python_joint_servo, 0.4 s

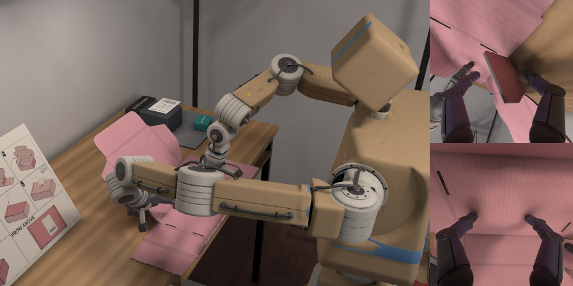R joints 107 -11 -114 68 -68 10 83, 467 -24 18, 21 0 -98, 2 100 0, 87, tips 0 -52 146, 0 51 145. L joints 96 17 -114 47 -43 51 -11, 543 117 40, -2 -67 -74, 87 35 -34, 80, tips 0 49 146, 0 -48 147. Torso joints 400. Base. Camera -17 1110 897, 33 -81 -49, -92 -39 3
right.servo_j([1.864, -0.200, -1.992, 1.192, -1.183, 0.174, 1.440])
right.gripper.move(0.087)
right.move_thumb(0.000, -0.052, 0.146)
right.move_index(0.000, 0.051, 0.145)
left.servo_j([1.671, 0.299, -1.983, 0.815, -0.746, 0.890, -0.185])
left.gripper.move(0.080)
left.move_thumb(0.000, 0.049, 0.146)
left.move_index(0.000, -0.048, 0.147)
torso.move(0.400)
base.move(0.000, 0.000, 0.000)

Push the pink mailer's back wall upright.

right.servo_j([1.843, -0.198, -2.004, 1.196, -1.168, 0.158, 1.438])
right.gripper.move(0.084)
right.move_thumb(0.000, -0.051, 0.146)
right.move_index(0.000, 0.049, 0.146)
left.servo_j([1.618, 0.458, -1.791, 1.183, -0.707, 0.498, -0.199])
left.gripper.move(0.079)
left.move_thumb(0.000, 0.048, 0.146)
